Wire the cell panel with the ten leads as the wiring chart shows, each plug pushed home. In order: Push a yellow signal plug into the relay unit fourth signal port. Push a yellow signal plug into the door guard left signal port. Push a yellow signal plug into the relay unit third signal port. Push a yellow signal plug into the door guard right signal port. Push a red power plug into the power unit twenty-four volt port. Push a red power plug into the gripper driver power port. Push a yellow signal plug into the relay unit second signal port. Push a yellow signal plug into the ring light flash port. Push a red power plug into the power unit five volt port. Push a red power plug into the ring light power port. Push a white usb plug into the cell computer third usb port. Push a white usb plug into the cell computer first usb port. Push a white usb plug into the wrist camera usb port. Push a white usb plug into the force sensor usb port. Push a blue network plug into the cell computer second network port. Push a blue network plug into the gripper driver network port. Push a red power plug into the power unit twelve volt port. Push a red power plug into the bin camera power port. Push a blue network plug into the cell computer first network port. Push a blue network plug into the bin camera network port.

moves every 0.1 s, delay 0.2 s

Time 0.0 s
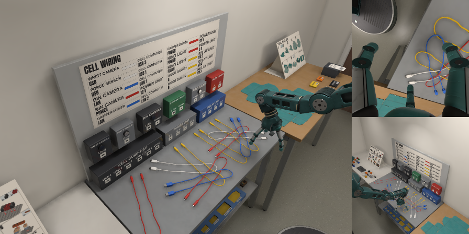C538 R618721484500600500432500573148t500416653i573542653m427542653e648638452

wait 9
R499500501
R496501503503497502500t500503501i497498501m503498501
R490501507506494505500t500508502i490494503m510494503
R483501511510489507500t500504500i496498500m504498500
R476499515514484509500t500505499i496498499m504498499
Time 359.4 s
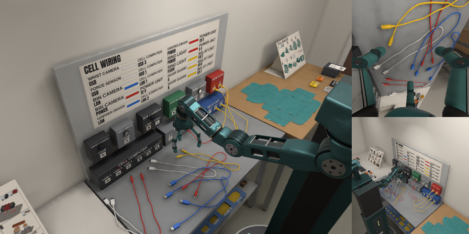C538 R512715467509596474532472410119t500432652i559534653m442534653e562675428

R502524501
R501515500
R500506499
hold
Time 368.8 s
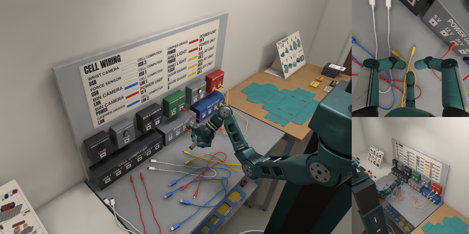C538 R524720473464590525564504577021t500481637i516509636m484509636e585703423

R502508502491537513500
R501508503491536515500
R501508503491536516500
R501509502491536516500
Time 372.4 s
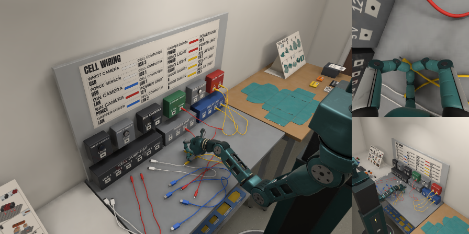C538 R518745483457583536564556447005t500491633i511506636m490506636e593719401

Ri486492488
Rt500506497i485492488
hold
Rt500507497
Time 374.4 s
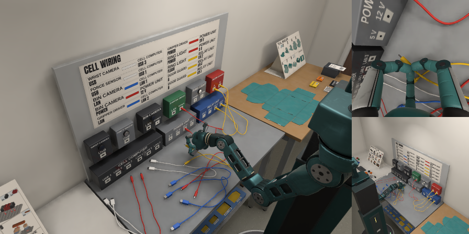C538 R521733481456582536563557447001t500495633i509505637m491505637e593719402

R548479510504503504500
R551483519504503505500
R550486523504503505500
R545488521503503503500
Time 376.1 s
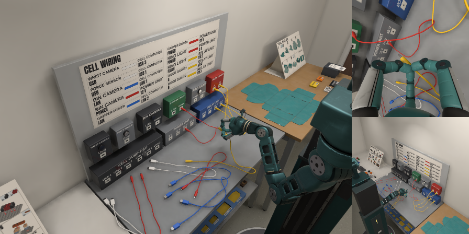C538 R565717498450572549552570450001t500495633i509505637m491505637e615722407

B441500502
B444500502
B451500502
B462500502
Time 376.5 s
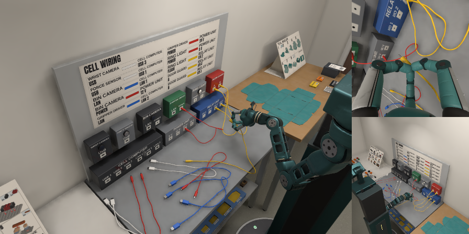C538 R583717516450572548551570450001t500495633i509505637m491505637e632722424

B475500501
B489500500
hold
hold
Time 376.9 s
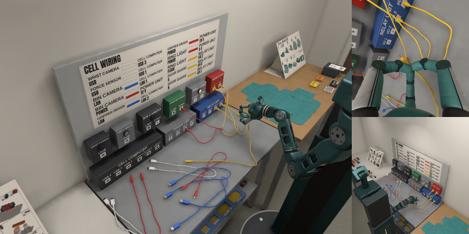C538 R595717529449572548552570450001t500495633i509505637m491505637e644722436

hold
hold
hold
hold
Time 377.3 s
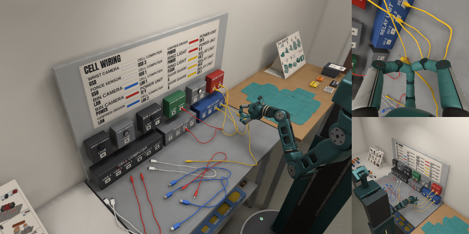C538 R594717528450572548552570450001t500495633i509505637m491505637e645722437

hold
R495502504
R490506511
R482510519499500499500
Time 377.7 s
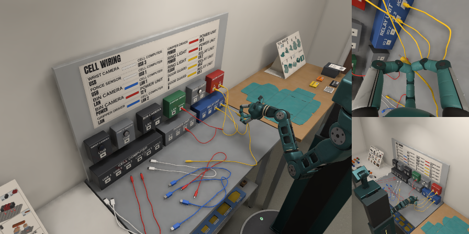C538 R595717528450572548552570450001t500495633i509505637m491505637e645722437

R475514525498500498500
R469518531497501497500
R466521534497501497500
R469527532498500497500
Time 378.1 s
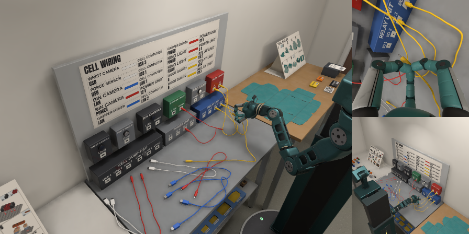C538 R587721536451573547553568449001t500495633i509505637m491505637e641719442

R473531528498500497500
R478524523
R481513519
R485506514
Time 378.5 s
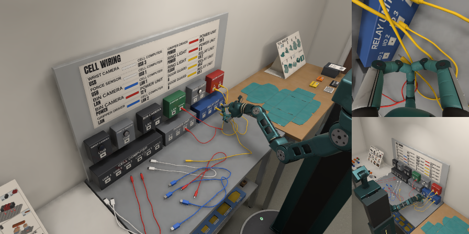C538 R573733549455578543556563446001t500495633i509505637m491505637e633711454

R490503510
R496501505
hold
hold
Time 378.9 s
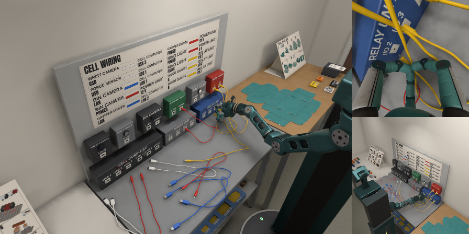C538 R567737556455578543556563446001t500495633i509505637m491505637e628705460

hold
hold
R496500504
R493499508499501499500
R493499508
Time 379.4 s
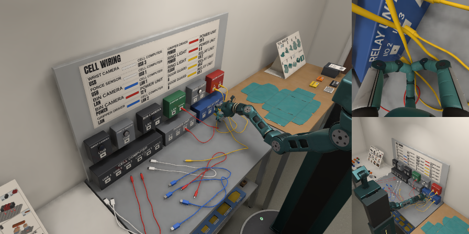C538 R566737556455578544556563446001t500495633i509505637m491505637e628705460

R495500506
R496500503
R497499503
R497500503
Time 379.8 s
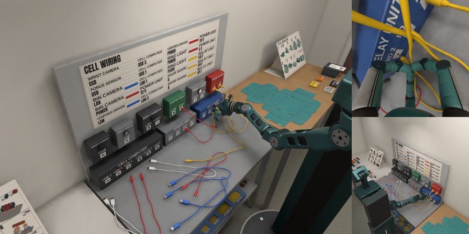C538 R564737559456579543556562445001t500495633i509505637m491505637e626701464

R495499505
R493499507
R491497509501500501500t500508495
R492500508501500501500m518490484
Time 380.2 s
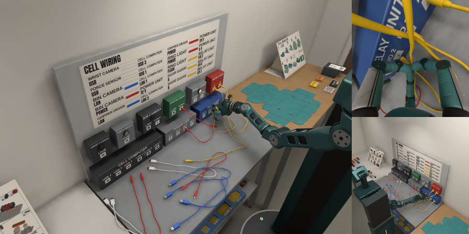C538 R563738560456579543556561445001t500495633i509505637m491505637e625699465

R494499506
R495498504
hold
hold
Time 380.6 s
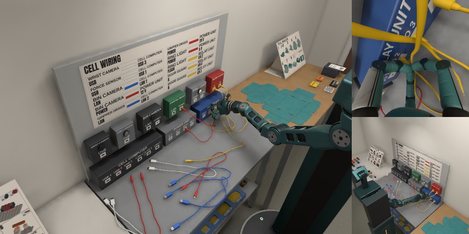C538 R561737562455578544555563445001t500495633i509505637m491505637e623696467

hold
R499499501t500507496i484491486m516491486
R500499499t500501499i490494492m510494492
R501500498t500490503i502501498m498501498
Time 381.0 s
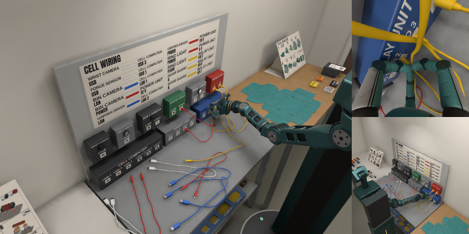C538 R561737562455578544555563445001t500495633i509505637m491505637e623696468

R503500497t500485503i508505499m492505499
R505496495t500487503i509505499m490506499
R506492494
R508490492i503502501m497502501
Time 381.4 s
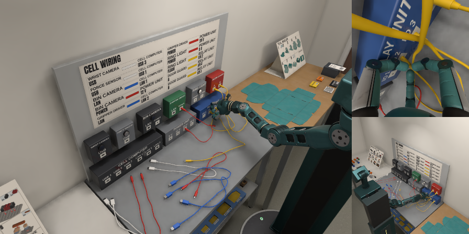C538 R561737561455578544555563445014t500484636i513507636m487507636e624697466

R511488489i500500501
R517485483
R522481477
R526479474
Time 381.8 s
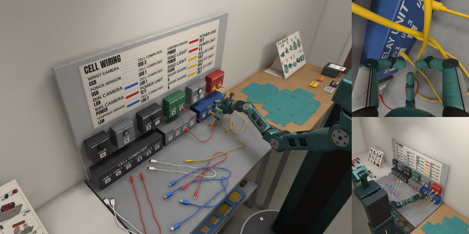C538 R566732557455578544555563445024t500480636i518510637m482510637e627703462

R527480473
R523483476
R519486480
R514491486
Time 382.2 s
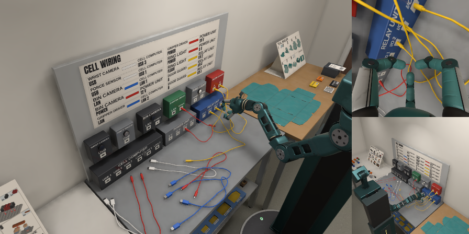C538 R577723546455577545555563446023t500480637i517510637m482510637e633712453

R509494492
R503497496
R500499499
hold
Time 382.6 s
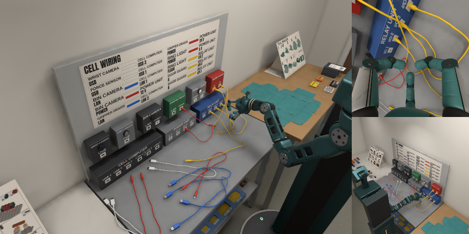C538 R582719541455578544555563445023t500480637i517510637m482510637e637715449

R500500500
R501500499
R502498493500499500500
R504496486500497499500
R507494474500495499500
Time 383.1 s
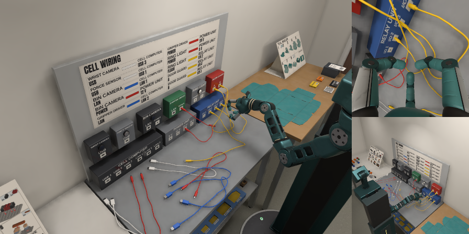C538 R582719541455578544555563445023t500480637i517510637m482510637e637715449

R507492463499493498500
R501491453498490497500
R492492448498487497500t500501500m501499500
R479495450498485496500
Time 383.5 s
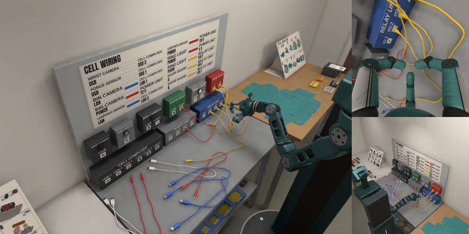C538 R585717530454579541560562449023t500480637i517510637m482510637e639718444

R469497453498483496500
R462499457498482497500
R459500459498481498500
R459500460498480498500
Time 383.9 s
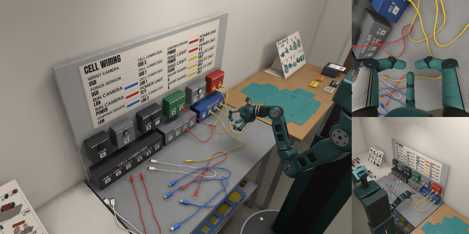C538 R578714508451582529573557463022t500481637i517510637m483510637e638721438

R459500460498481499500
R458499460499481500500
R458501462499482500500
R457507466499483501500
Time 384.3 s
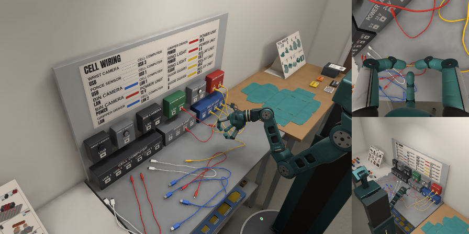C538 R560715489447584513583554484022t500481636i517510637m483510637e631720437

R456515471499484501500
R458526481499486502500
R461536491499488502500
R469538497499492502500
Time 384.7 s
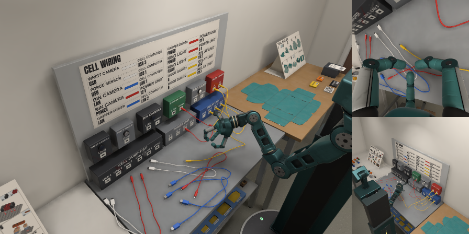C538 R541718473446584498584554505022t500481636i517510637m483510637e624718436

R477534498
R486524499500499501500
R493515500
R497507501
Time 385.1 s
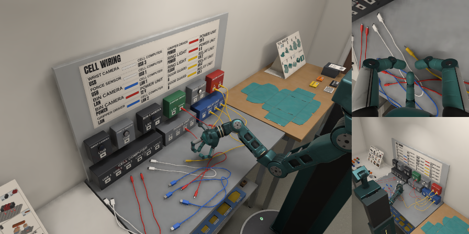C538 R527733469446583490582555515022t500481637i517510637m483510637e619716436

hold
hold
R501500500
hold
hold
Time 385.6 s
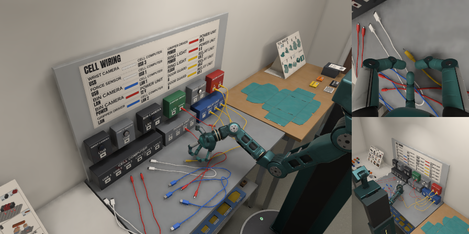C538 R525737469445583490581556515022t500481637i517510637m483510637e619716436

R496503500500499500500
R491507499500498500500
R488510499500497500500
R489512499500497500500
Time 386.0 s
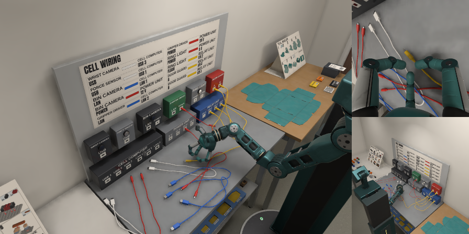C538 R524738469445583489581556516022t500481637i517510637m483510637e618716436

R492513499
R495513499
R498510499
R499506500
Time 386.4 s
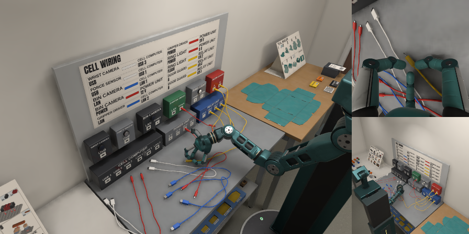C538 R520743469446583487581556519022t500481637i517510637m483510637e615714437

R500504499
hold
Ri499500500
Rt500503500i498499500m502499500
